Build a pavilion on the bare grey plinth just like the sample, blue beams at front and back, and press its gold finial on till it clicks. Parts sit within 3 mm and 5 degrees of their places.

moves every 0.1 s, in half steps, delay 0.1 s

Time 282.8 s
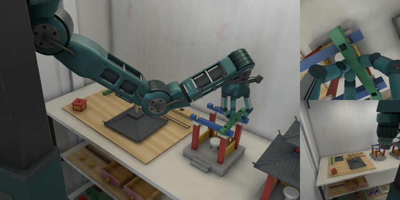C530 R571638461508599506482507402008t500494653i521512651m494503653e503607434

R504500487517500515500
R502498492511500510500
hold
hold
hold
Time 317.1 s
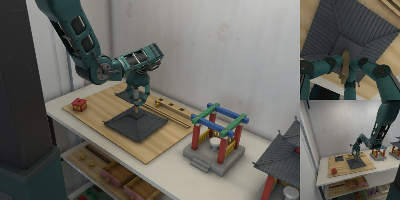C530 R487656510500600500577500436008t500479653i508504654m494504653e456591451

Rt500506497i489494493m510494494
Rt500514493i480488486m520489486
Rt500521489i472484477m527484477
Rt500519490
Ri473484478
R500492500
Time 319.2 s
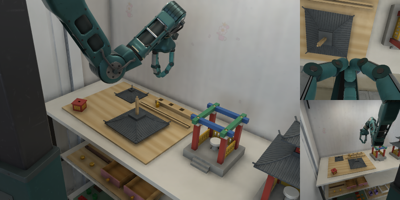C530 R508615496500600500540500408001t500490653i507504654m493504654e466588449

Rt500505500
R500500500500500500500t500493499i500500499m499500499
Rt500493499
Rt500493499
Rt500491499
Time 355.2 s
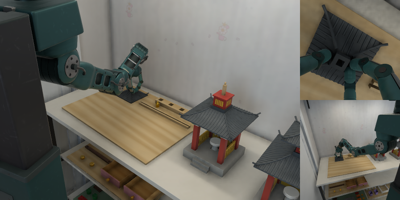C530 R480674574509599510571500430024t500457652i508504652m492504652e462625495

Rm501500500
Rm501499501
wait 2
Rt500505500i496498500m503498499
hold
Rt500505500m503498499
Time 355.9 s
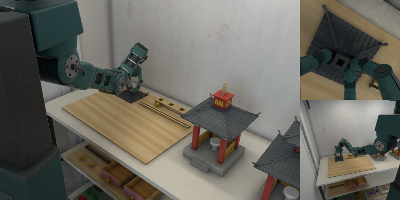C530 R480673574509599510571500430020t500461653i507504653m493504653e462625495

Rt500505500
Rt500505500
Rt500503499i493496496m506497496
Rt500511497i484491490m515491490
Rt500518493i477486482m523487482
Rt500520493i475486480m525485481
Rt500519493i475486480m526485481
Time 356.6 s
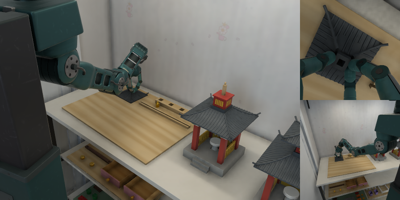C530 R479673574509599510572500430015t500466652i505503653m494503652e462625495

hold
R503498499
R503488499e502484501
R502476501e502470501
R500464500e500462500
R498456499e500458500
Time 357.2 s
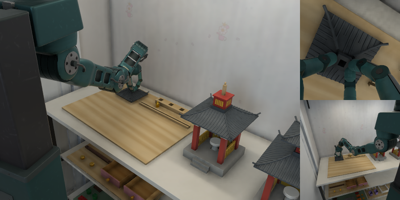C530 R480670574509599510571500430013t500468651i505503653m495503653e462619495

R500448500e501452503
R500440500e501450503
R500444500e501452503
R500450500e501454503
R500454500e501454503
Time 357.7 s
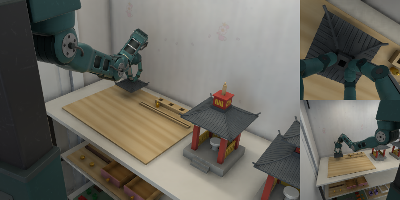C530 R480657574509599510571500430013t500468651i505503653m495503653e462609495

R500454500e499454502
R500456500e500454500
R500456500e500454500
R498456499e500454500
R498452499e500454500
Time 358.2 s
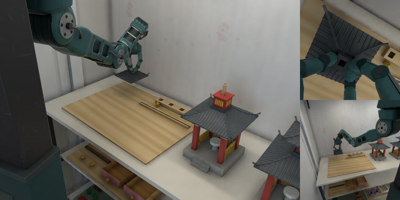C530 R480645574509599510571500430013t500468651i505503653m495503653e462597496

R500454500e502454501
R500456500e502454501
R501456498e502454501
R501452498e502454501
R500454500e502454501
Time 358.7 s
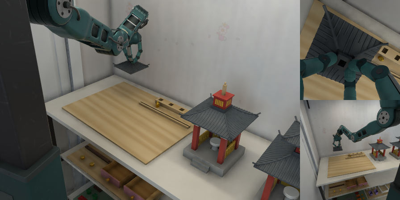C530 R480631574509599510572500430013t500468651i505503653m495503653e462582495

R500456500e501454503
R500456500e499454502
R500460500e500454500
R500468500e500458500
R498480499e502474501
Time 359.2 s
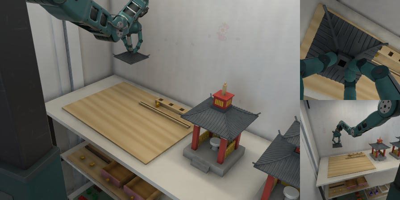C530 R480620574509599510571500430013t500468651i505503653m495503653e462572495

R498490499
hold
hold
hold
R510480485500504500500
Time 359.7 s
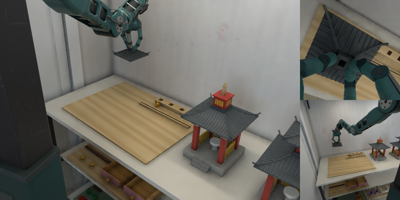C530 R479618574509599510571500430013t500468651i505503653m495503653e462569495

R523462467500512500500
R542462443500522500500
R556468420498530499500
R563476411497536501500
R563480411499536502500
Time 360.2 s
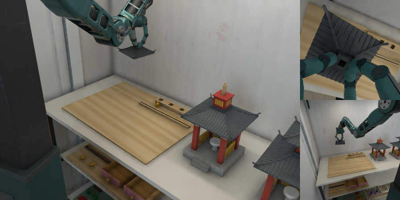C530 R488611563511599509560500420013t500468651i505503653m495503653e464576488

R563482411500536500500
R562482412498536499500
R563482411498536499500
R563482411498536499500
R563482411498536499500
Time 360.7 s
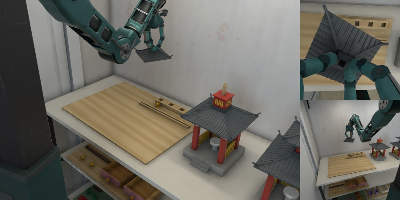C530 R506605536513599504527501404013t500468651i505503653m495503653e471586473

R564482411497536501500
R564482411497536501500
R563482411498536499500
R563482411500534500500
R562482412500534500500
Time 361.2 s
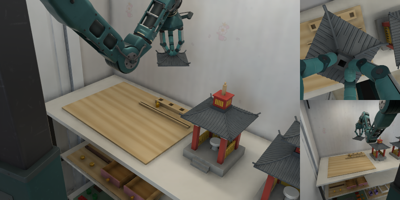C530 R522601514514599500497500400013t500468651i505503653m495503653e476588465

R563480411498536499500
R562480412498536499500
R564480413498536499500
R564482411498536499500
R562482412500534500500
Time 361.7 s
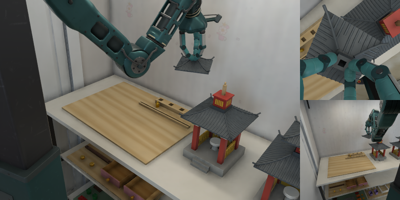C530 R541595487512599495461500408013t500468651i505503653m495503653e487585453

R562482412501534498500
R561486414499534497500
R556492420498532499500
R537504445498522499500
R519516471498512499500
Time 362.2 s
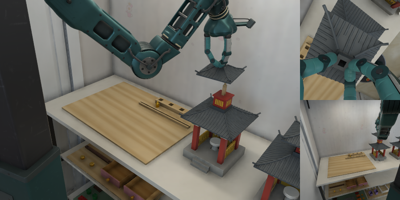C530 R557592465510599491435500424013t500468651i505503653m495503653e494582444

R507514490
hold
hold
hold
R500504500501502503500
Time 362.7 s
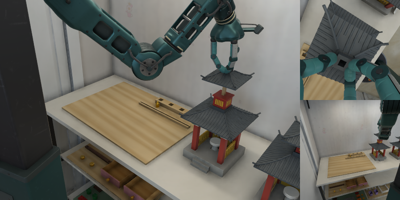C530 R559595462510599490433500426013t500468651i505503653m495503653e494582443

R500506500499504506500
R500506500
R499508502
R500510500
R500512500
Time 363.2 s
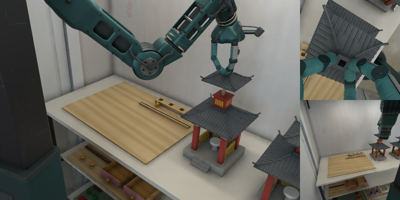C530 R559596462507599490431497427013t500468651i505503653m495503653e494582444

R498524499
R498538499
R500546500
R500556500
R500562500
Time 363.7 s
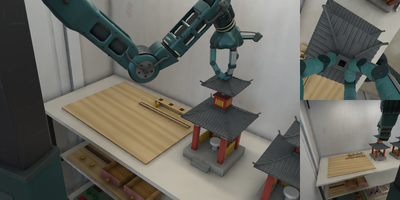C530 R558600462510599491431500427012t500468651i505503653m495503651e491585443

R505564503m524486482
R519510507499500502500
Rm524486483
hold
hold
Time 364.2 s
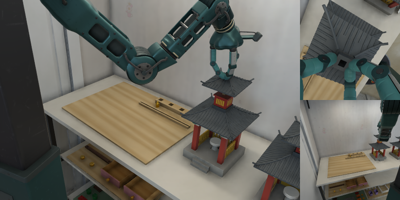C530 R560600463511599492431502427013t500468651i505503653m495503651e492585443

hold
R500512500m524486482
R504510502i475486480m523487482
R504508502i476486480
R502506501m522487482
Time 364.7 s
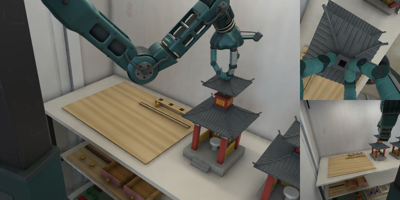C530 R560600463511599491431501427013t500468651i505503653m495503652e492585443

R500504500i477487481
R500502500m521488482
R498500499m522487482
R496498498499500502500
R494498499496500503500i476486481
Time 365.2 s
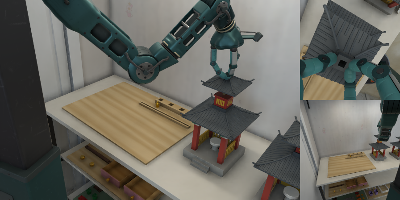C530 R559600463510599491431501427013t500468651i505503652m495503651e491585443

R494496499496500503500m523487482
R494496499496500503500
R496498498m524486482
R496500498499500502500i475486481
R498500499
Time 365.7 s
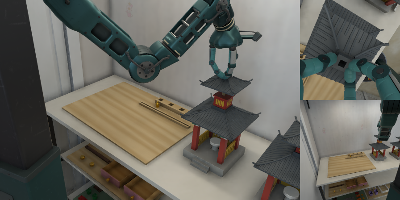C530 R558600462508599488431497427013t500468651i505503652m495503651e492584443

Rm524486482
Rm525486482
hold
R500500500502500501500i474485481
R502498501503500504500
